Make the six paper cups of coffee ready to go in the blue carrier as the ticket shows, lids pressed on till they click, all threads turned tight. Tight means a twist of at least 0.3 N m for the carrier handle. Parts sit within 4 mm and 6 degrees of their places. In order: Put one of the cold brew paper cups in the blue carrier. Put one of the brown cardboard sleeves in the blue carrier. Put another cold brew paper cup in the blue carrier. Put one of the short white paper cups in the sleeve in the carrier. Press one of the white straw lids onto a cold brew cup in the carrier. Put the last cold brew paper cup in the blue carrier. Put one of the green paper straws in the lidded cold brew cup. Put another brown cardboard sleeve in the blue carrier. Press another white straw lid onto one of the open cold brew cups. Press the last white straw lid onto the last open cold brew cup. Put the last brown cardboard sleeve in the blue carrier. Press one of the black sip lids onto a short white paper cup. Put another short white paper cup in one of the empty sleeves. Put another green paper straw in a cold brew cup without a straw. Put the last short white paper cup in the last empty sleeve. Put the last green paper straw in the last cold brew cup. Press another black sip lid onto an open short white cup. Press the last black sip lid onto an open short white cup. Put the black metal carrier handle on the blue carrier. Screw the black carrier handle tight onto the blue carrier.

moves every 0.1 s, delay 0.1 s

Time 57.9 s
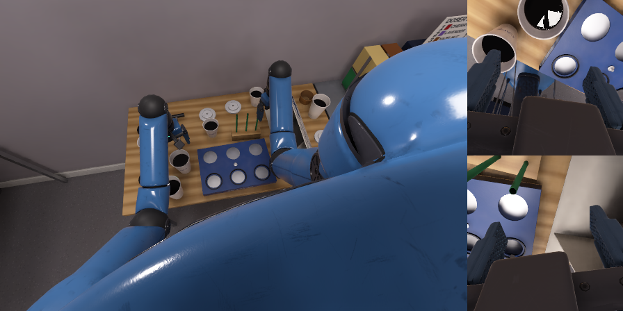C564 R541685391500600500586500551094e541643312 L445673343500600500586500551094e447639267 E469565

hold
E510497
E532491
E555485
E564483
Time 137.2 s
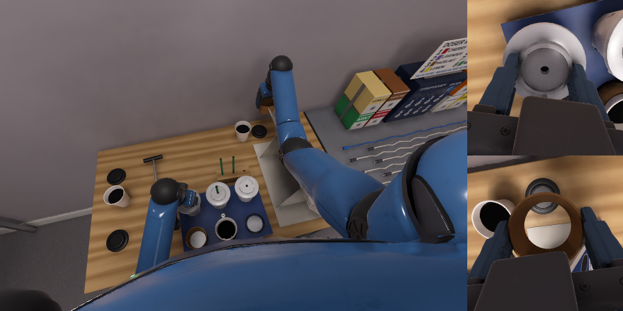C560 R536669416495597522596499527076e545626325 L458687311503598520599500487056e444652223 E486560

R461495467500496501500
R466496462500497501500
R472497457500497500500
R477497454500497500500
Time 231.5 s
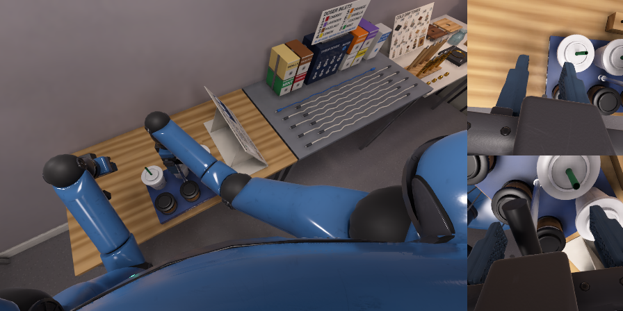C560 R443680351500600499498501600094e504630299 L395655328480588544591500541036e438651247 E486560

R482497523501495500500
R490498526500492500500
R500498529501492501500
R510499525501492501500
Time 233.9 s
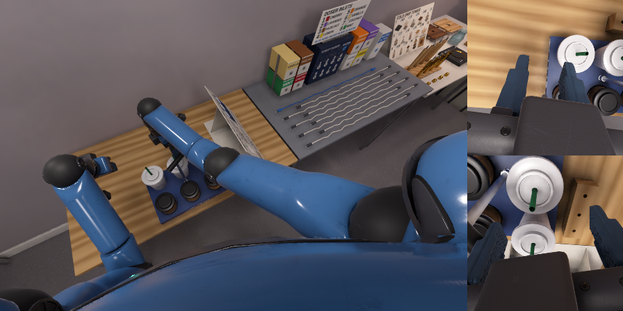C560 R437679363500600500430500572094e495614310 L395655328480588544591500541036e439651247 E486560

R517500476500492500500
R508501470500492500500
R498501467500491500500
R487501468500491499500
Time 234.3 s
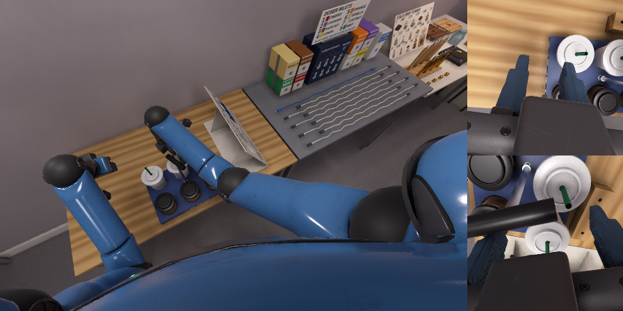C560 R443679353500600500422500562094e503627302 L395655328480588544591500541036e439651247 E486560

R477501474500491499500
R471500485500492500500
R470500496499492500500
R472500506499492500500
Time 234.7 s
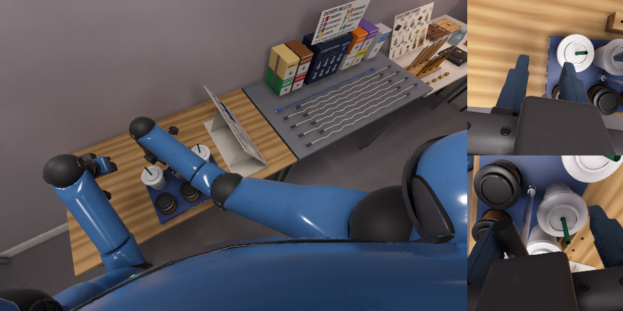C560 R433680345501600500414501551094e499627298 L395655328480588544591500541036e438651247 E486560

R477500517500492501500
R486499523500491501500
R498499525500491501500
R509499524501491501500
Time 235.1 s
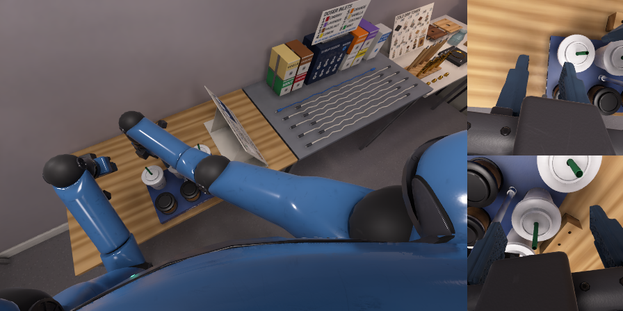C560 R425680351501600499408501539094e490614304 L395655328480588544591500541036e439651247 E486560

R519500518501491500500
R525500508500491500500
R528500497500492500500
R526500487500492500500
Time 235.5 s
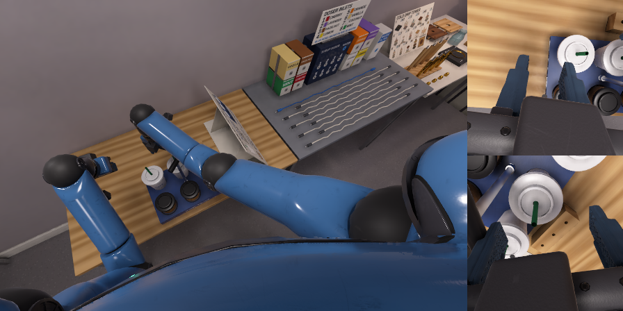C560 R433680357500600500404500527093e494616307 L395655328480588544591500541036e439651247 E486560

R521501477500491500500
R513501470500491500500
R502501466500491499500
R491500467499492499500
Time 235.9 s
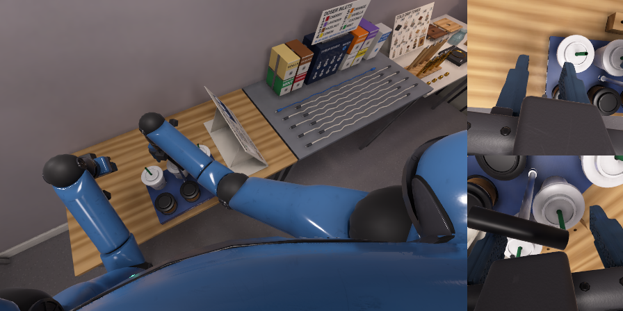C560 R440680347500600501401500514094e502629299 L395655328480588544591500541036e438651247 E486560

R481500474499492500500
R474500483500492500500
R472500494500491500500
R472500505500491500500
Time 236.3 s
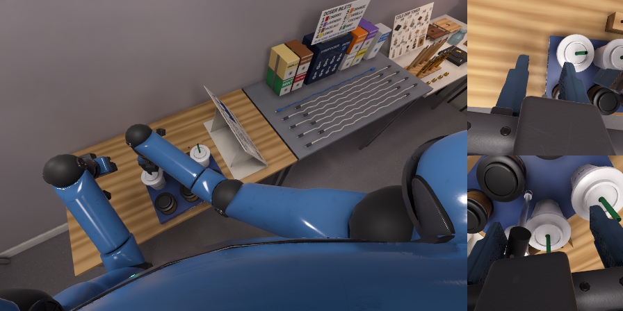C560 R432680338501600500400501501094e499629295 L395655328480588544591500541036e438651247 E486560

R477500514500492500500
R487499521500492501500
R498499525500491501500
R510499523500491500500
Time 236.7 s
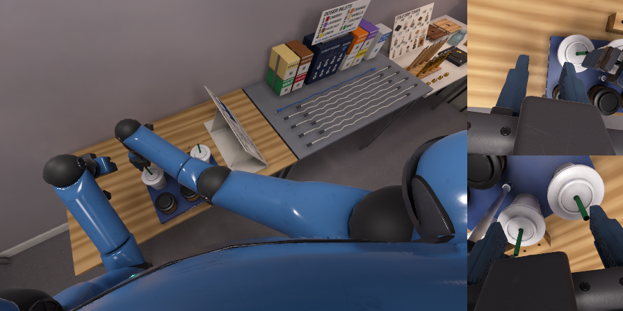C560 R424680344500600500401500488094e491619300 L395655328480588544591500541036e439651247 E486560

R520500519500491500500
R526500510500491501500
R530500500500491500500
R529501489500491500500
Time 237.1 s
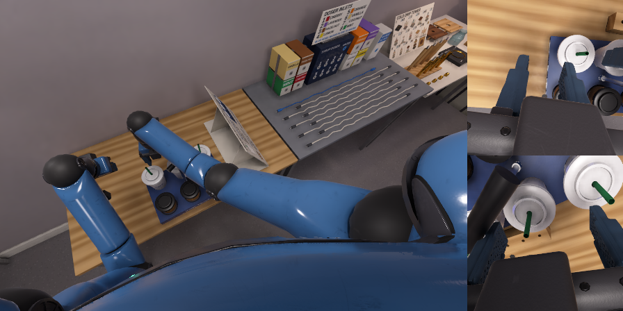C560 R433680350500600500403500474094e495621302 L395655328480588544591500541036e439651247 E486560

R525501478500492500500
R517501470500492499500
R506500466500492499500
R501501477500493499460
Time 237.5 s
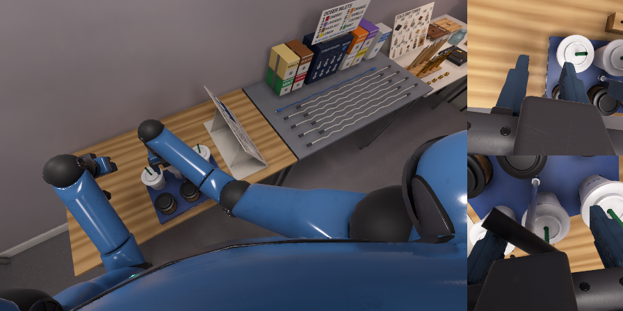C560 R441680341500600501408500462094e504632295 L395655328480588544591500541036e438651247 E486560

R505503501499497500460
R510504518499500500460
R512505523
R509504519
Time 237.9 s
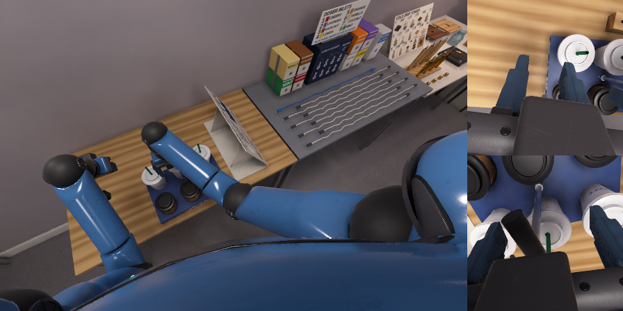C560 R444681342500600500409500458087e507634294 L395655328480588544591500541036e439651247 E486560

R504501509500500500460
R501499501501500500460
R500499498501500500461
hold
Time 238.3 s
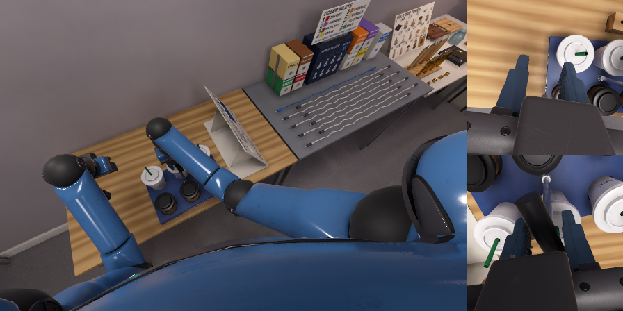C560 R445682345500600500410500457031e507633296 L395655328480588544591500541036e439651247 E486560

hold
hold
R501499500500517500500
R501500500500535500500
